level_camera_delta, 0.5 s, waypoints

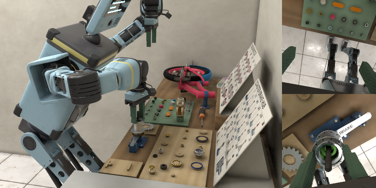R -17 515 1237, 0 100 0, -56 0 -83, 45. L 51 272 1642, 0 100 0, -25 0 -97, 110. Base. Camera 627, 0 32 95, 100 1 0

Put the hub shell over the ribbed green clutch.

R500505500500500500490 L500500500 B500500500
